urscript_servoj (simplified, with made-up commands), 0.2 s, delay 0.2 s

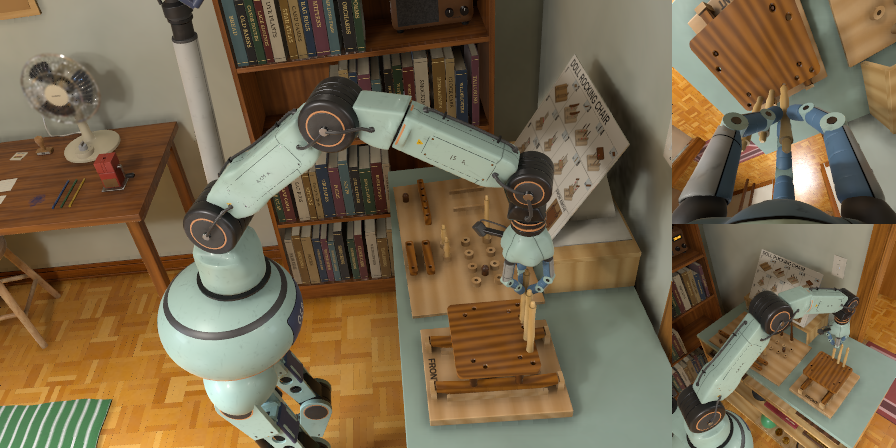R joints 15 40 72 2 64 -46, 586 -154 246, 0 1 -100, 87 50 1, 8, tips 0 -10 146, 11 6 146, -11 6 147. Torso joints 320. Base. Camera 379 -1042 1165, -11 77 -63, 99 2 -15
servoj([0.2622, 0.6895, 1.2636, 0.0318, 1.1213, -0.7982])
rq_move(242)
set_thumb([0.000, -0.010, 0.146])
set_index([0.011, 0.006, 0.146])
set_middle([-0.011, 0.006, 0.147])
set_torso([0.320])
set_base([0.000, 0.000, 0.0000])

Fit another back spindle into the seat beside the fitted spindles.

servoj([0.2638, 0.6839, 1.3056, 0.0373, 1.0607, -0.8036])
rq_move(255)
set_thumb([0.000, 0.002, 0.140])
set_index([-0.006, -0.002, 0.136])
set_middle([0.005, -0.004, 0.136])
